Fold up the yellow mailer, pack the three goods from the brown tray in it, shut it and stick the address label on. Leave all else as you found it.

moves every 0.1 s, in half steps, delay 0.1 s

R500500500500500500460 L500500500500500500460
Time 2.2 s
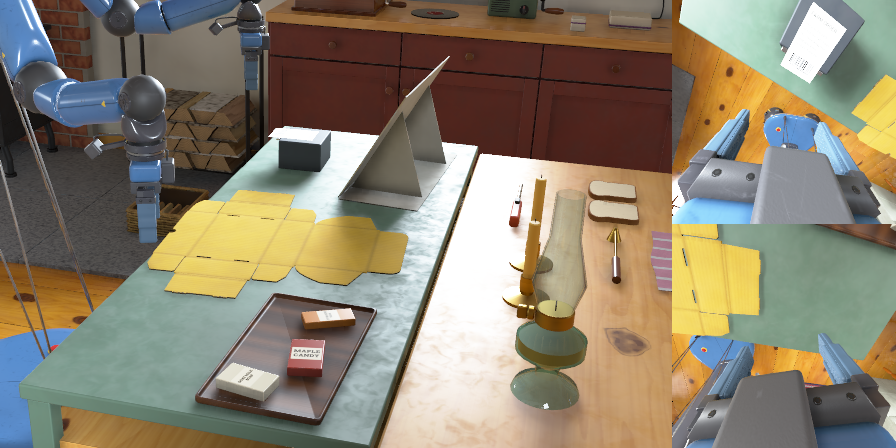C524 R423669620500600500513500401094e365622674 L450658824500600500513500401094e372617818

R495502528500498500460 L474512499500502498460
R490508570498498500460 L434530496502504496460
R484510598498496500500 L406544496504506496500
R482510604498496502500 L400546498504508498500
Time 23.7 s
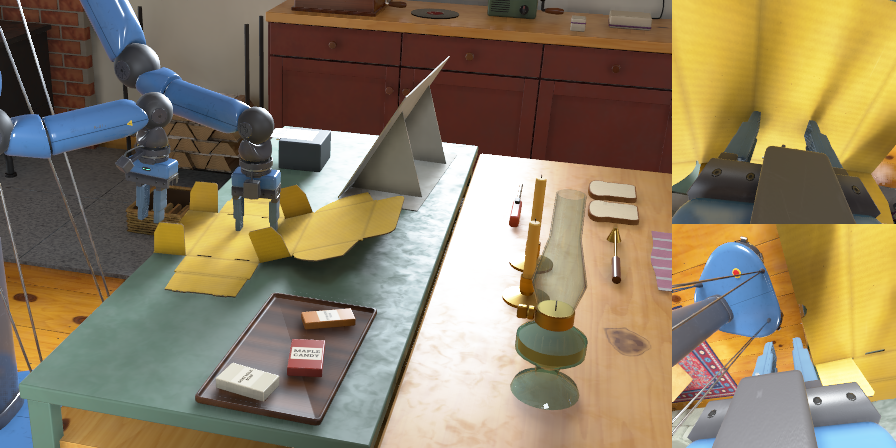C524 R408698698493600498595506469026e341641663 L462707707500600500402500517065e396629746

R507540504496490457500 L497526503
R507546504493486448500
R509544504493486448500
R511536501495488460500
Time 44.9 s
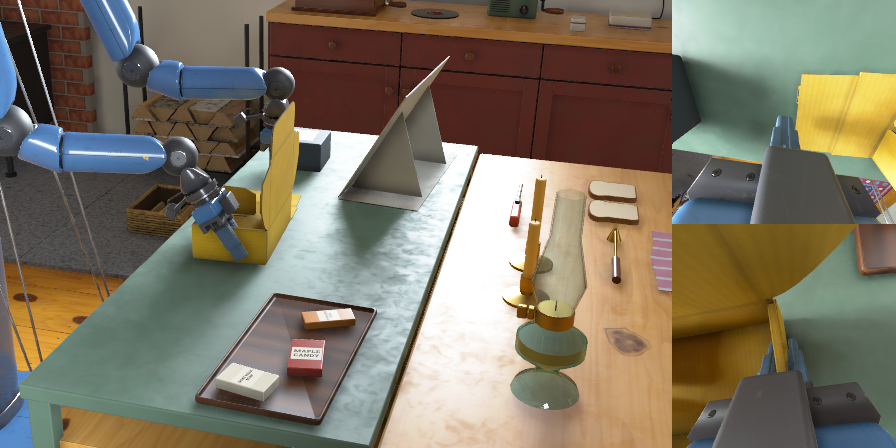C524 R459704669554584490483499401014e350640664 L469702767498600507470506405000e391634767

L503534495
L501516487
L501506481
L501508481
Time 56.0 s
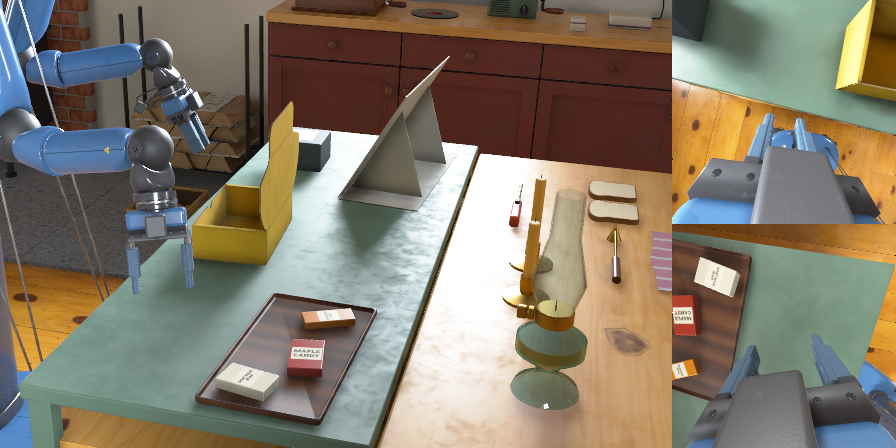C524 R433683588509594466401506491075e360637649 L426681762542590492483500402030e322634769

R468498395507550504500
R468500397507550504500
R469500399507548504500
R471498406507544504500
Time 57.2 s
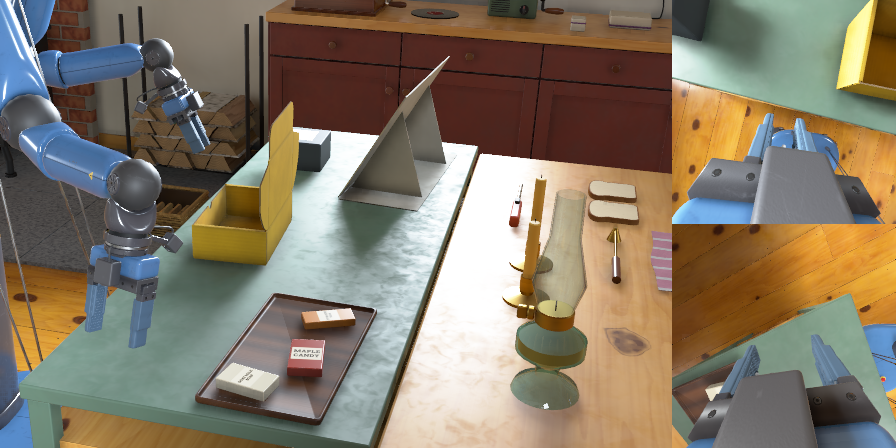C524 R422683552486596477413499549075e375624623 L426681763542590493483500402030e322634769

R500502500
L499500502
hold
hold
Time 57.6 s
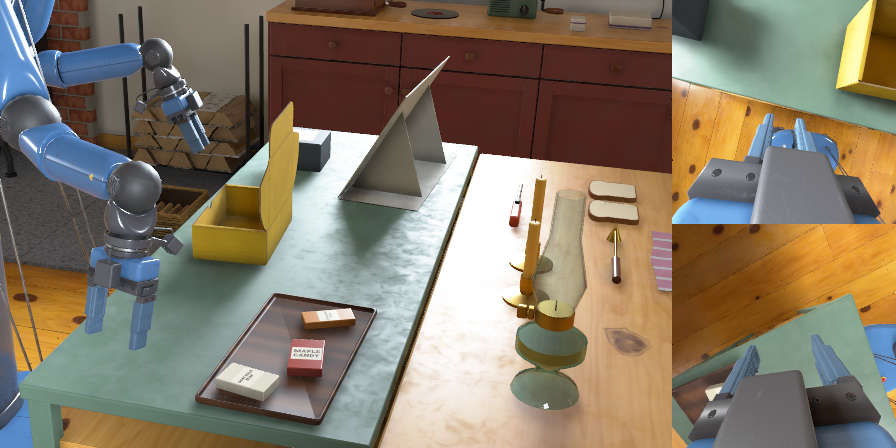C524 R422684552486596477413499549075e375624623 L426681763542590493483500402030e322634769

B500498502
B500493512
B501485527
B501476541
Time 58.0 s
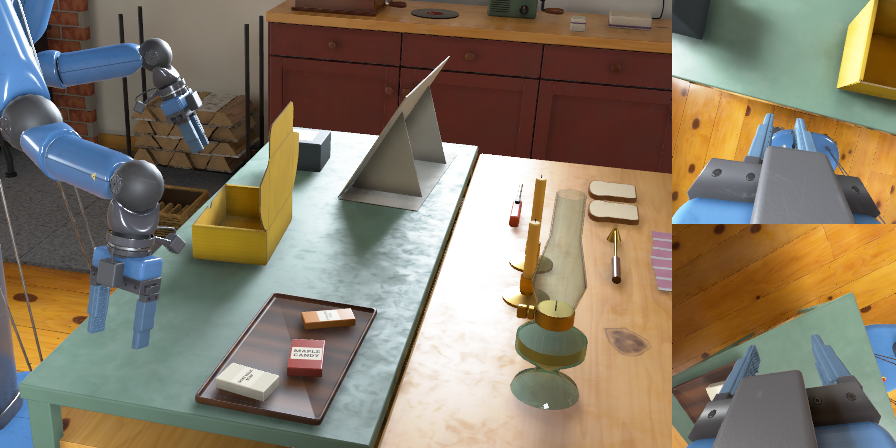C524 R424684552487596477412499548075e376624623 L425681763542590493484500401030e321634768

B502469553
B503465562
B503462567
B503460570
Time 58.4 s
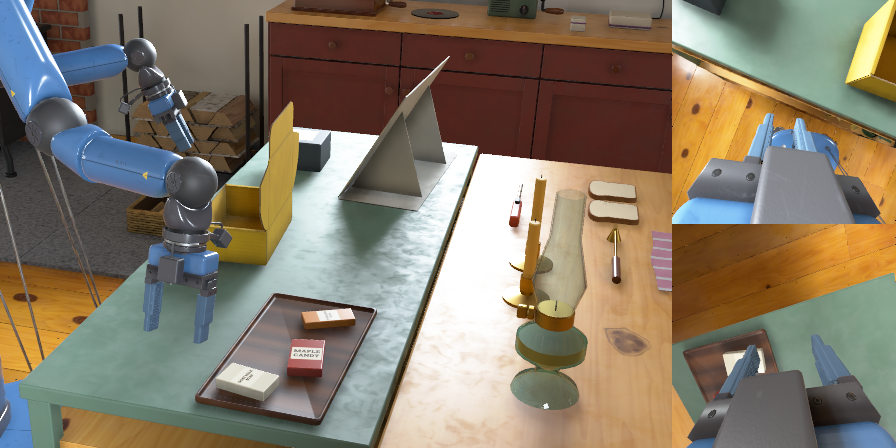C524 R448684556490596475406499534075e390624619 L416681765543590500500500400030e312634754

B503461569
B503464565
B503468557
B502474547
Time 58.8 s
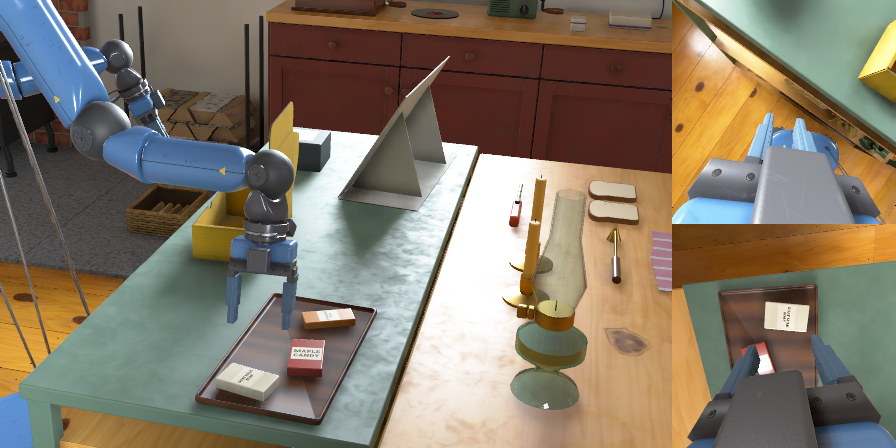C524 R478684567495596474401499514075e408623617 L404681765542590509520500402030e304634732

B501481534
B500490519
hold
L497500503
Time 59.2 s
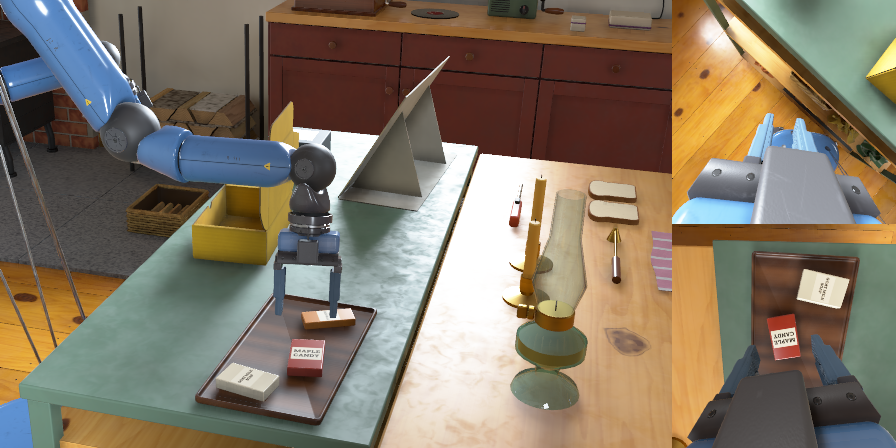C524 R493684575498596474400499503075e418623617 L398681764540590513531500405030e302634721

hold
hold
hold
hold
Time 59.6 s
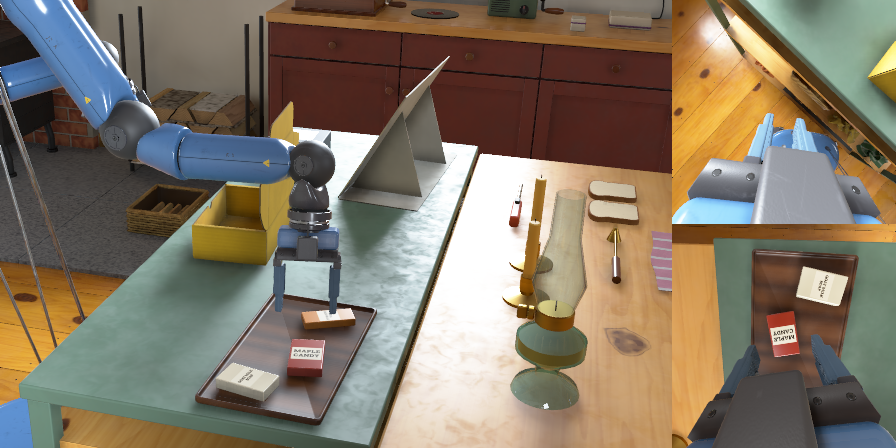C524 R492684577498596473400499503075e418624617 L397681765541590513531500405030e302634721

hold
hold
hold
R505526505
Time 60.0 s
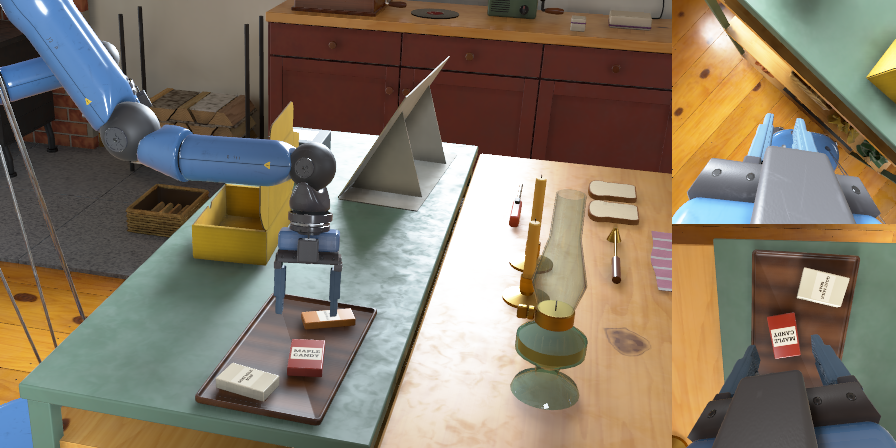C524 R493684576498596474400499503075e418624617 L397681764540590513531500405030e302634721

R511552506500500498500
R509538504
R504512501
hold
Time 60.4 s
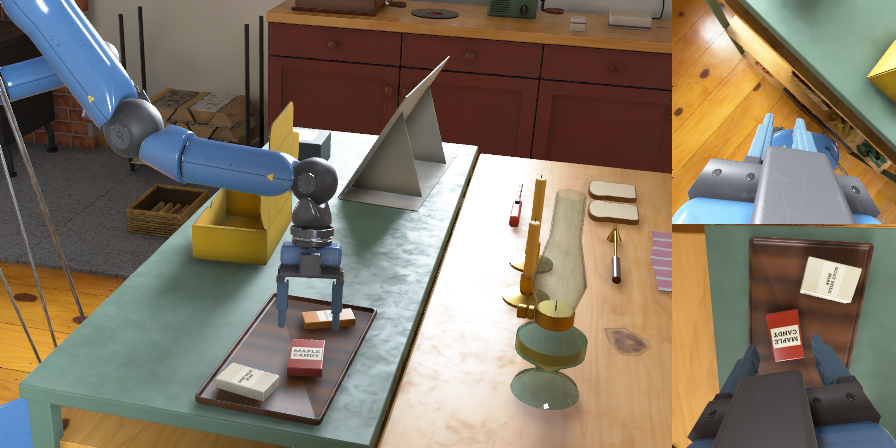C524 R494691577499596474400500503075e420622617 L397681764541590513531500405030e302634721

hold
hold
hold
hold
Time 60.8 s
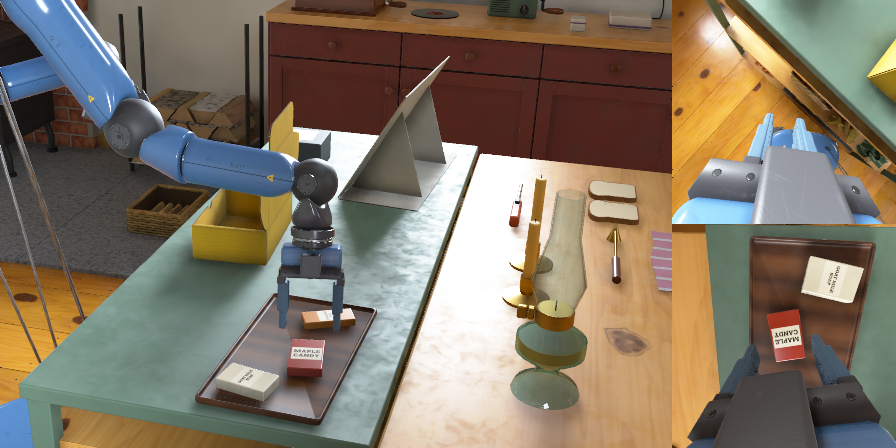C524 R494691577499596474400500503075e420622617 L397681764541590513531500405030e302634721

R500498500
hold
hold
hold
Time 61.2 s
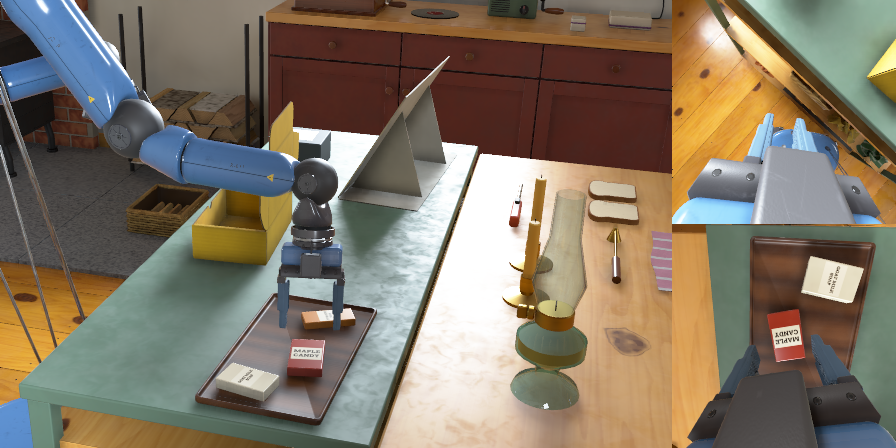C524 R494691577499596474400500503075e419622617 L397681764540590513531500405030e302634721

R499520496
R497540493500502500500
R497546493
R497546493
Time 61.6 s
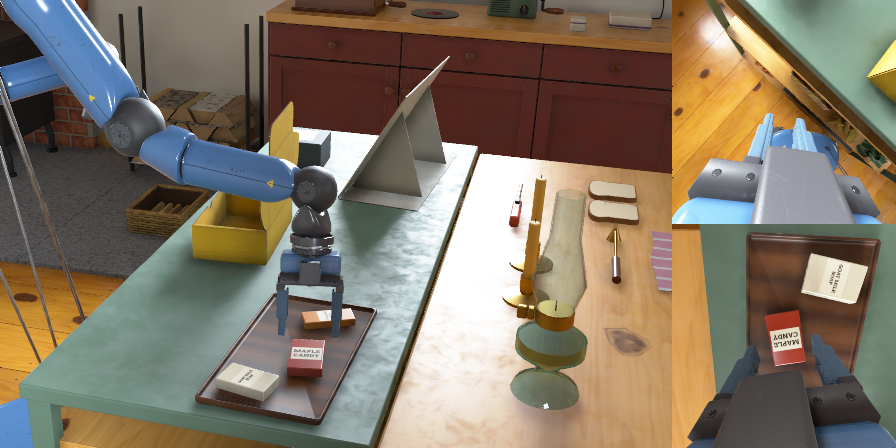C524 R494695576499596474400500503075e420622617 L397681764541590513531500405030e302634721

R497540495
R498530500
R500516502
hold
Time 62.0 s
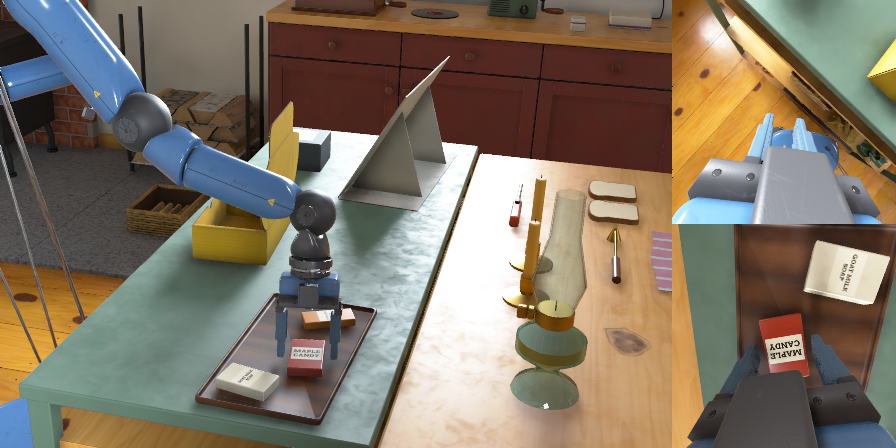C524 R493704575499596474400500504075e423619615 L397681764541590513531500405030e302634721

hold
R500500500500502500460
R500500500500502500460
R500500500500500500460
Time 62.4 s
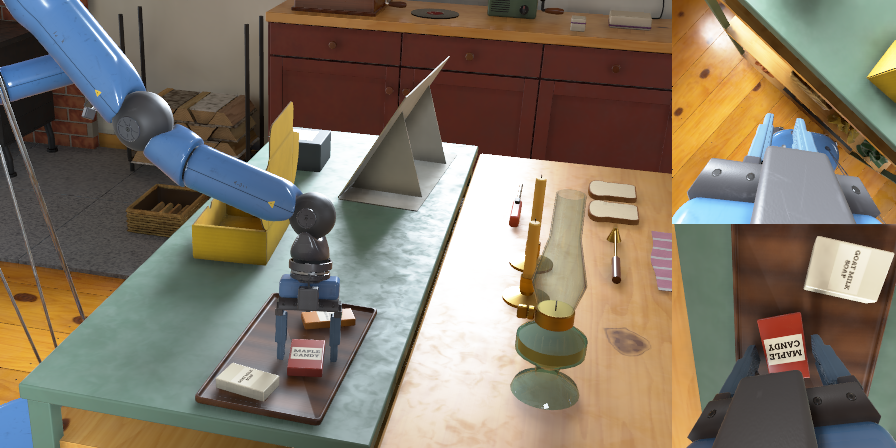C524 R493705576499596474400500504075e424618615 L397681764541590513531500405030e302634721

R498500500
R498500500500500500460
R500498500500500500460
R500498500500500500490
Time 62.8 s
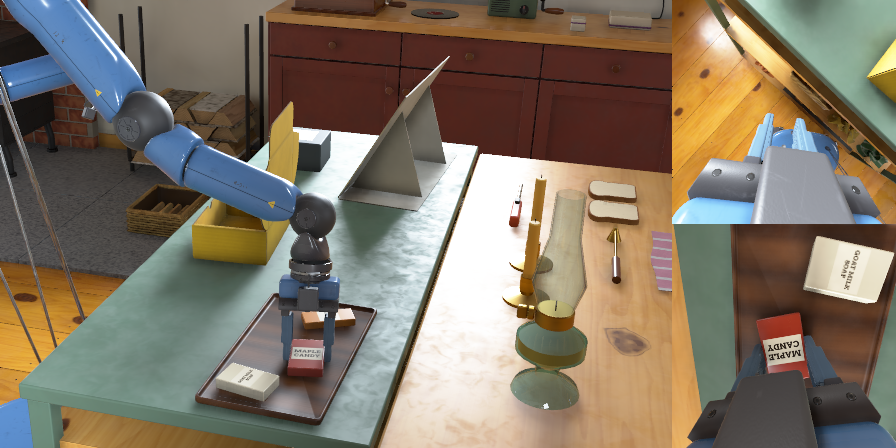C524 R493705576499596474400500504055e424618615 L397681764541590513531500405030e302634721

R500498500500500500490
R500500500500500500490
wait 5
R500476500
R500452502500498500500
